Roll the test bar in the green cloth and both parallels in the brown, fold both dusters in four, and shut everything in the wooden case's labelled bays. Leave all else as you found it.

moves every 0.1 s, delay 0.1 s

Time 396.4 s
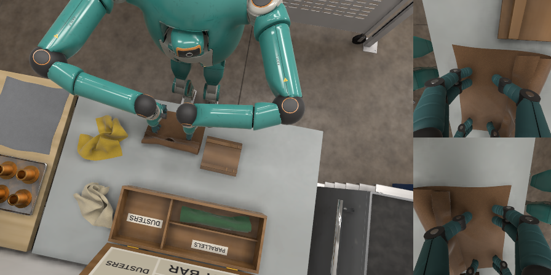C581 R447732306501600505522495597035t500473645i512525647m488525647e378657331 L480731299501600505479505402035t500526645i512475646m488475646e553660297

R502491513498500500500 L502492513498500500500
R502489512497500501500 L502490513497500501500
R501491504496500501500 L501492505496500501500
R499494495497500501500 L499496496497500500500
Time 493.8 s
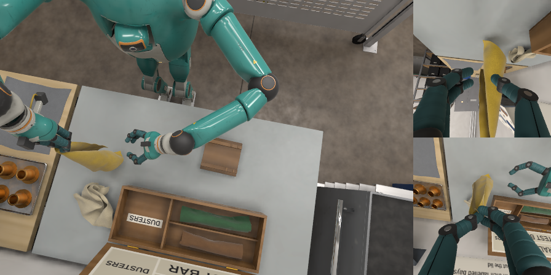C581 R400648269496598480600504501000t500495644i512500646m488503646e358622332 L429697274418557502498500400030t500524646i512477647m488477646e538666316

hold
hold
hold
hold
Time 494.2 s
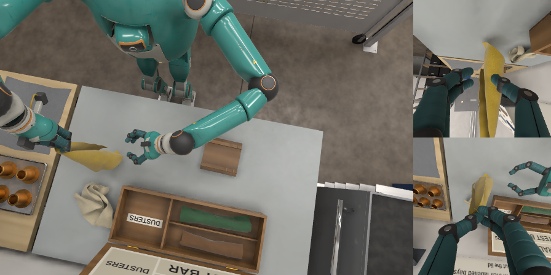C581 R400648269496598480600504501000t500495644i512500646m488503646e358622332 L429697274418557502498500400030t500524646i512477647m488477646e538666316

hold
hold
hold
hold
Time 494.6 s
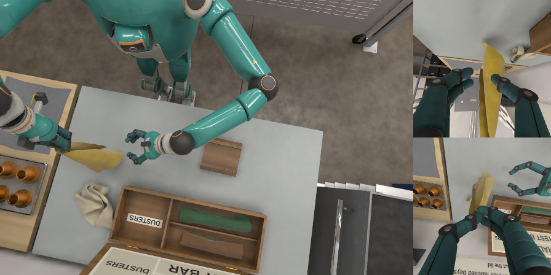C581 R400648269496598480600504501000t500495644i512500646m488503646e358622332 L429697274418557502498500400030t500524646i512477647m488477646e538666316

hold
hold
hold
hold
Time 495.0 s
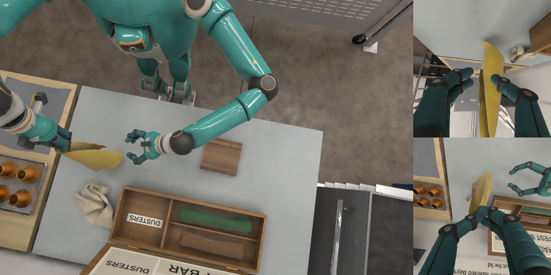C581 R400648269496598480600504501000t500495644i512500646m488503646e358622332 L429697274418557502498500400030t500524646i512477647m488477646e538666316

hold
hold
hold
hold
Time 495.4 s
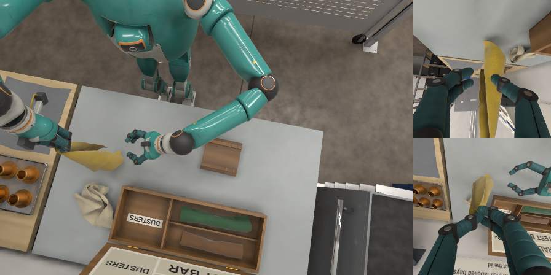C581 R400648269496598480600504501000t500495644i512500646m488503646e358622332 L429697274418557502498500400030t500524646i512477647m488477646e538666316

hold
hold
hold
L497501503500498500500t500498500i500502500m500501500
L494503506500494500500t500495500i500505500m500504500
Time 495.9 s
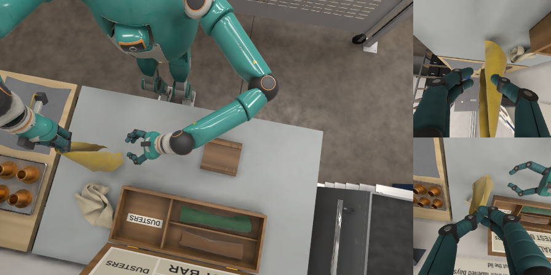C581 R400648269496598480600504501000t500495644i512500646m488503646e358622332 L429697274418557502498500400030t500524646i512477647m488477646e538666316

L490504509499491500500i500505500
L486504511499489500500t500498499i500501499m500501500
L485503512500488500500t500494498i500504499m500504499
L485504511500487500500t500499500i500501500m500502500
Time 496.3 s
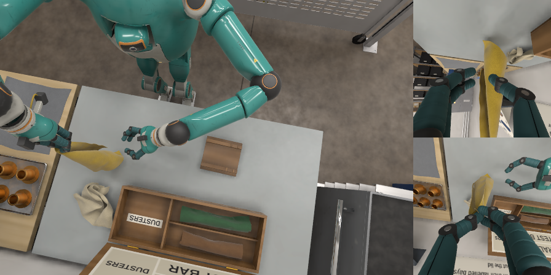C581 R400648269496598480600504501000t500495644i512500646m488503646e358622332 L425699277419558491511500401022t500520646i512481647m488480646e538663316

L483504509500487500500t500497500i500503500
L482504507501488500500t500494498i500505499m500504499
L482505505501489500500t500501500i500499500m500500501
L482505503500489501500t500503501
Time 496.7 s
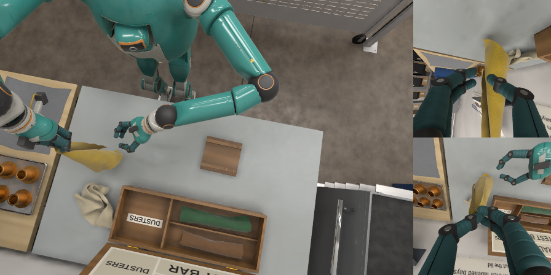C581 R400648269496598480600504501000t500495644i512500646m488503646e358622332 L418701280422558476529500404016t500516645i512484646m488483646e535661314

L482504501500489501500i500497501m500498501e482518491
L483502499500491500500
L485502497500495500500
L488502494
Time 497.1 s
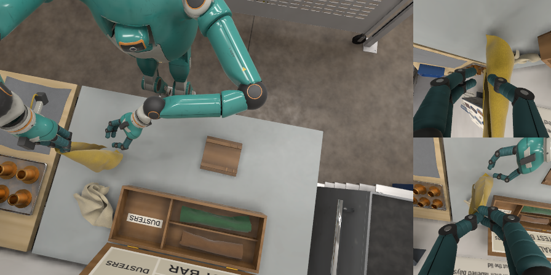C581 R400648268496598480600504501000t500495644i512500646m488503646e358622332 L411703280426558465543500410019t500518645i512482647m488482647e528668310

L492501494500499500500
L495500495
hold
hold
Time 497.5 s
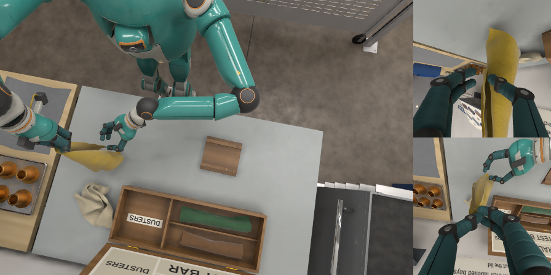C581 R400648269496598480600504501000t500495644i512500646m488503646e358622332 L407703278427558463545500411020t500519645i512482647m488482647e523670308

hold
hold
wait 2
L500499499
hold
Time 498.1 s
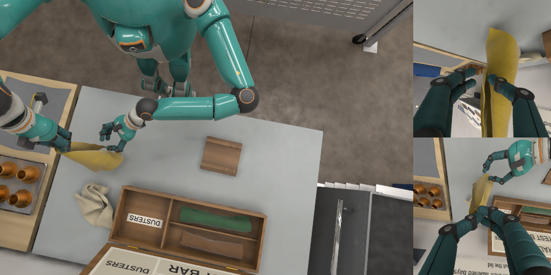C581 R400648269496598480600504501000t500495644i512500646m488503646e358622332 L407703278427558463545500411020t500519645i512482647m488482647e523670308

hold
hold
hold
hold
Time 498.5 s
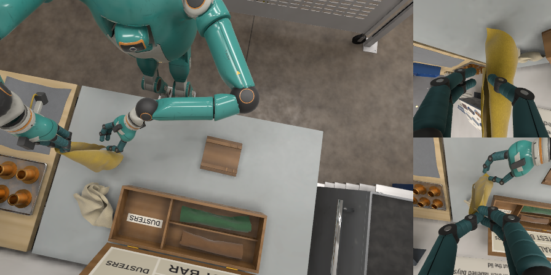C581 R400648269496598480600504501000t500495644i512500646m488503646e358622332 L407703278427558463545500411020t500519645i512482647m488482647e523670308

hold
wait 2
L499500499
L498501498499500500500
L497501497
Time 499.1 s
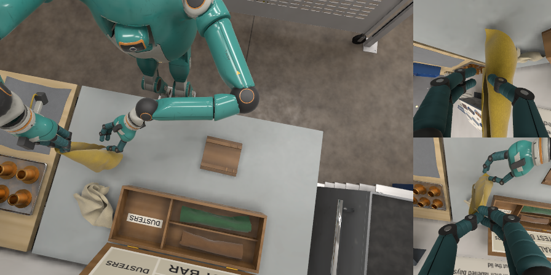C581 R400648269496598480600504501000t500495644i512500646m488503646e358622332 L406703278427558463545500411020t500519645i512482647m488482647e523670308

L496501497
L494500497
L494500498
L494500499
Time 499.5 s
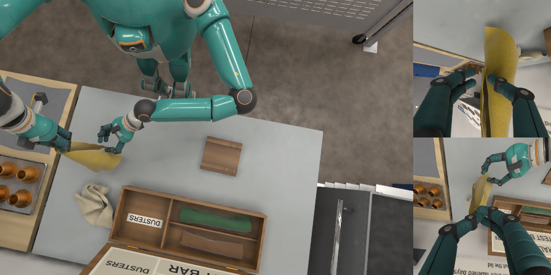C581 R400648269496598480600504501000t500495644i512500646m488503646e358622332 L405703276427557463545499411020t500519645i512482647m488482647e521670307

L493500500
L493500500
L494500501
L495499501
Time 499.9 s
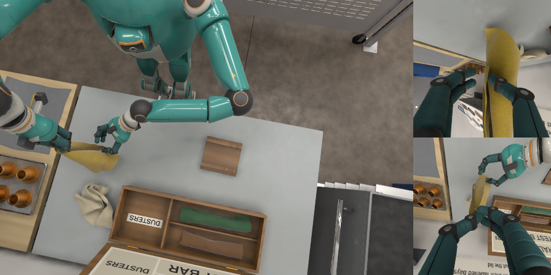C581 R400648269496598480600504501000t500495644i512500646m488503646e358622332 L402703276427557463545499411020t500519645i512482647m488482647e519671306

L495499501e495497498
L496500500
L497501501
L499501501
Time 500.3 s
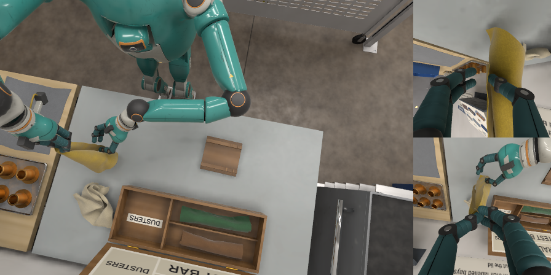C581 R400648269496598480600504501000t500495644i512500646m488503646e358622332 L400703276427557463545499411020t500519645i512482647m488482647e517671306

hold
hold
hold
hold
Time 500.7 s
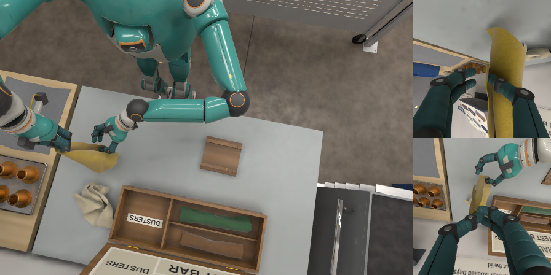C581 R400648269496598480600504501000t500495644i512500646m488503646e358622332 L399703277427557463545500411020t500519645i512482647m488482647e516671306

hold
hold
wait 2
L498500499t500495500i500505500m500506500
L496500498
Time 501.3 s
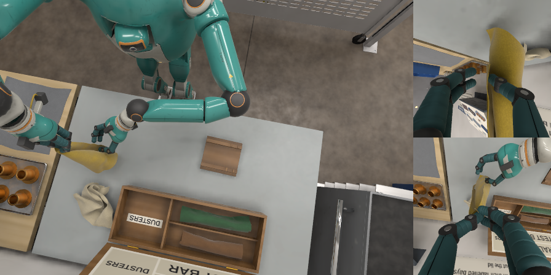C581 R400648269496598480600504501000t500495644i512500646m488503646e358622332 L399703277427557463545500411020t500519645i512482647m488482647e516671306

L498500497t500495500i500505500m500506500
L501500496t500495500i500505500m500506500
Lt500495500i500505500m500506500
Lt500495500i500505500m500506500
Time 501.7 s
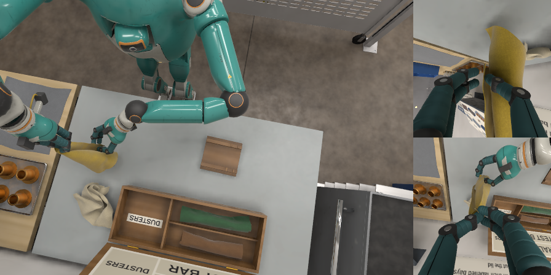C581 R400648268496598480600504501000t500495644i512500646m488503646e358622332 L399703275427557463545500411008t500513645i512487647m488488647e516671305

Lt500495500i500506500m500506500
Lt500495500i500506500m500506500
Lt500495500i500506500m500506500
Lt500494500i500506500m500506499
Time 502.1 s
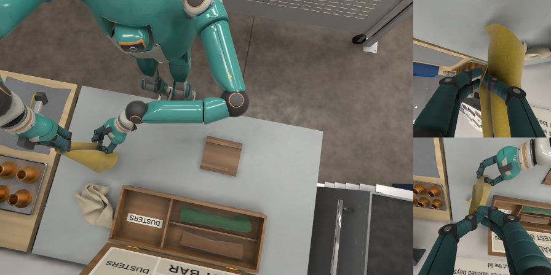C581 R400648269496598480600504501000t500495644i512500646m488503646e358622332 L399703275427557463545500411000t500508646i512493647m488494648e516671305

Lt500493497i500506498m500507497
Lt500482491i500515493m500516492
Lt500473483i500522487m500523487
Lt500471481i500524486m500525486
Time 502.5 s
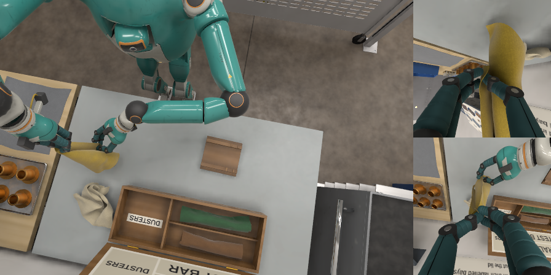C581 R400648269496598480600504501000t500495644i512500646m488503646e358622332 L399703275427557463545500411000t500507647i512495648m488496648e516671305

Lt500471482i500523487
hold
hold
hold
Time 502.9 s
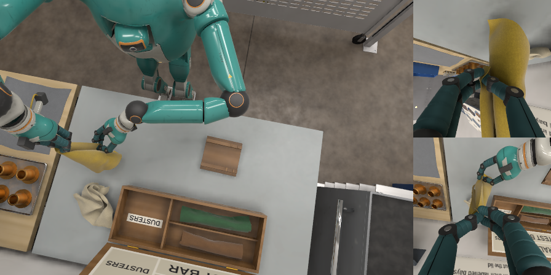C581 R400648269496598480600504501000t500495644i512500646m488503646e358622332 L399703275427557463545500411000t500506646i512496647m488498647e516671305

hold
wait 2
L503500501501500500500
L507500502
L511499503
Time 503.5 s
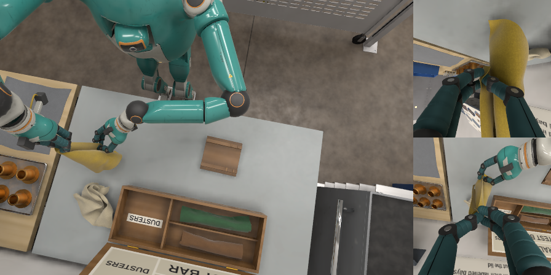C581 R400648268496598480600504501000t500495644i512500646m488503646e358622332 L400703276427558463545500411000t500506646i512496647m488498647e516671306

L514498503
L515498502
L515498501
L515497500501501499500e514489505
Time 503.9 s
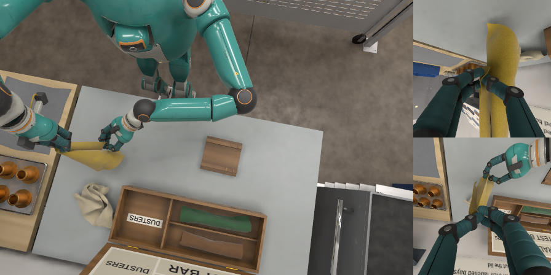C581 R400648269496598480600504501000t500495644i512500646m488503646e358622332 L405702276427558463545500411000t500506646i512496647m488498647e522670307

L515496498501502498500e513484504
L514495497501504497500
L514497496501506496500
L515494494501506496500
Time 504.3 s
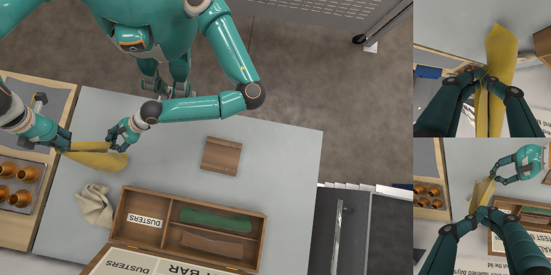C581 R400648269496598480600504501000t500495644i512500646m488503646e358622332 L412701276427561467541500409000t500506646i512496647m488498647e527664309

L515494494501505495500
L512494496501505496500
L509495496501504497500
L507496497501503497500
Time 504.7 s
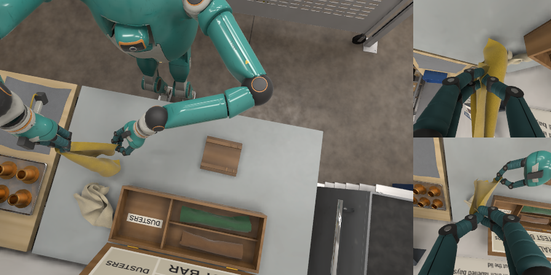C581 R400648269496598480600504501000t500495644i512500646m488503646e358622332 L418698274429565474534499406000t500505646i512496647m488498647e530658311

L505497498500502498500
hold
hold
hold
